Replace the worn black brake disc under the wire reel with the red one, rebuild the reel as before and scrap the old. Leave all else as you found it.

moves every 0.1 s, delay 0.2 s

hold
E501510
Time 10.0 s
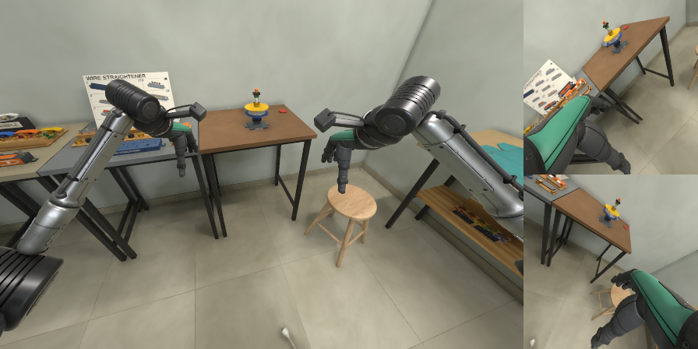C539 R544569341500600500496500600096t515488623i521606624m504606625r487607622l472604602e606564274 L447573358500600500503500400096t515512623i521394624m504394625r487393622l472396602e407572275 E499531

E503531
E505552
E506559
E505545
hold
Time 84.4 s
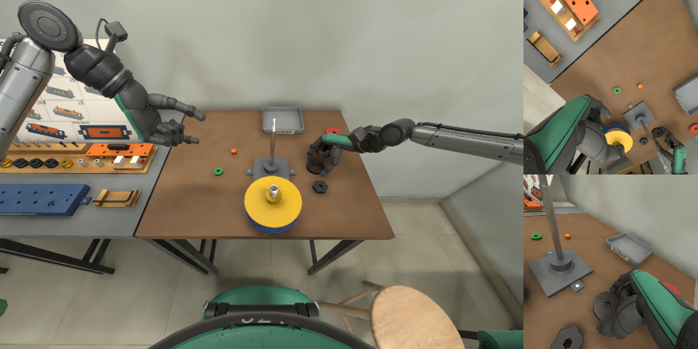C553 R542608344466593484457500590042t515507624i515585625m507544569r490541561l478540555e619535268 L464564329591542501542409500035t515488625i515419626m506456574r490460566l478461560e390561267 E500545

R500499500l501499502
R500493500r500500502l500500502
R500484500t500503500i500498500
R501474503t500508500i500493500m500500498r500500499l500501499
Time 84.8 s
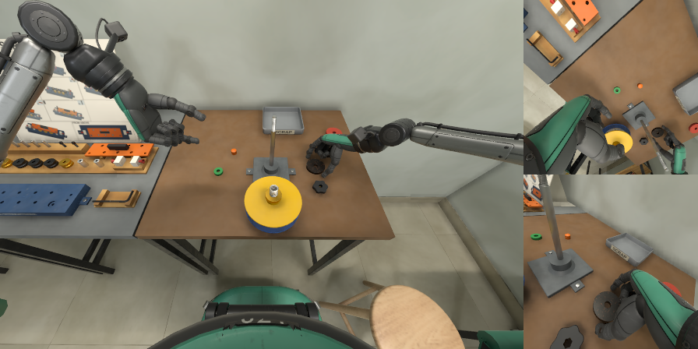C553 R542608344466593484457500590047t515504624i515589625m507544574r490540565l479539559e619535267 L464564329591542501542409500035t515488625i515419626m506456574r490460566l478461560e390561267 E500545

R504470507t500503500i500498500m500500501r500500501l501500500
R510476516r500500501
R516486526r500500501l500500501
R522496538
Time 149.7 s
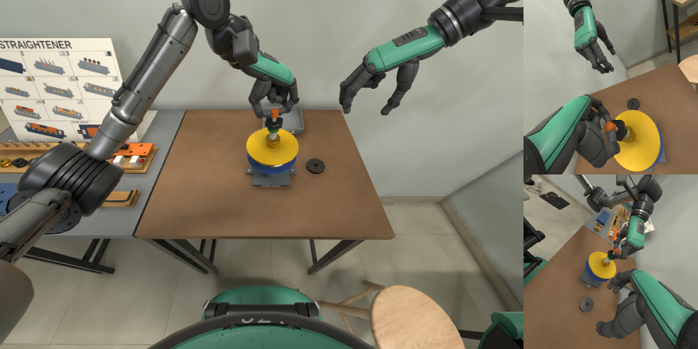C553 R554555337500600500401500516063t515508625i524585625m507585625r490540566l479539559e619524266 L507562338500600500408500461005t517467606i519440608m507455562r490457556l478458550e425561292 E500545

hold
L500500500t501488495i502515491m500501502r500500501l501501501
Lt501488494
Lt500496498i499506497m500499500l500500501
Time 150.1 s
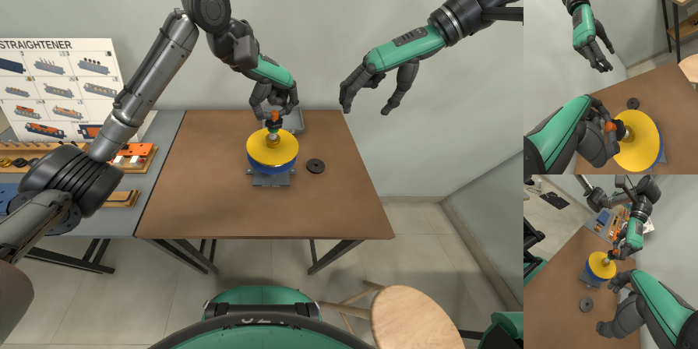C553 R554555337500600500401500516063t515508625i524585625m507585625r490540566l479539559e619524266 L507563338500600500408500461005t517467606i519440608m507455562r490457556l478458551e425561292 E500545

L500500499t501501500i496499500m500499498r500500499l500499499
Lt501502500i496498500
Lt501503500i499498500l500500499
Lt500503500i499498500
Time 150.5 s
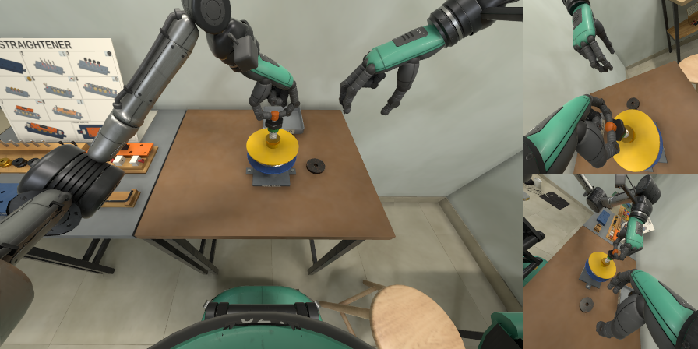C553 R554555337500600500401500516063t515508625i524585625m507585625r490540566l479539559e619524266 L507563337500600500408500461006t517468606i520439609m507454562r490457556l478458551e425561292 E500545

Lt500506501i499494499m500501502r500500501l500501501
Lt499503500i498495499m500501506r500503503l500501503
Lr500502506l501502506
Lm500500506r500501504l500501504
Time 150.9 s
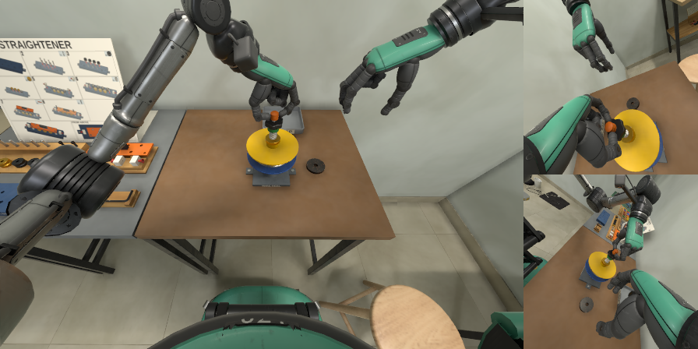C553 R554555337500600500401500516063t515508625i524585625m507585625r490540566l479539559e619524266 L507563337500600500408500461014t518474607i518434608m507455563r490458557l478459551e425561292 E500545

L500499500m500500506r500500502
L500495499r500500502l500500502
L500489499t501497500i501503500m499501504r500500505l501501504
L500486499t501495500i501505500
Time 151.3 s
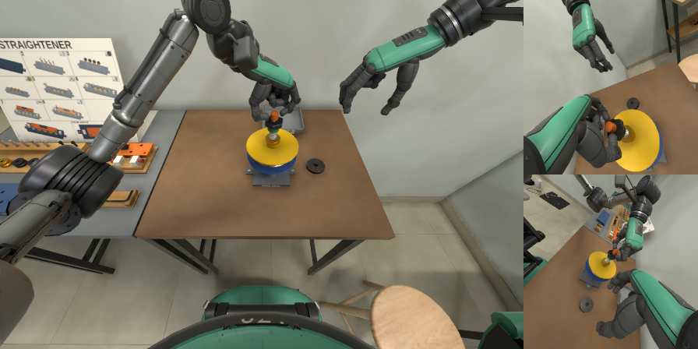C553 R554555337500600500401500516063t515508625i524585625m507585625r490540566l479539559e619524266 L507563338500600500408500461014t517474606i517433608m507456572r490460561l478460556e425561292 E500545

L500487499
L500492499
Lt500497498i500504498m500500499r500500499l500500499
Lt500501500i500501500m501500500r499500500l501500500
